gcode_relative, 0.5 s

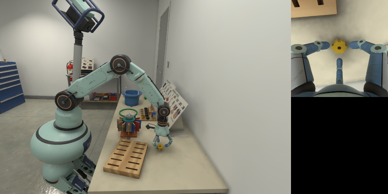R 522 -66 33, 1 0 -100, 75 66 1, 56, tips 0 -36 137, 32 18 138, -31 18 138. Base. Camera 352 -807 612, 7 94 -33, 100 -6 5

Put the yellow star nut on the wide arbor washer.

G91 G1 X0.2 Y-0.1 Z-25.7 A0.0 B0.1 C-1.4 S42.6
M100 (thumb) 0.0 4.8 -5.8
M100 (index) -7.5 -4.0 -5.9
M100 (middle) 7.0 -4.0 -5.4
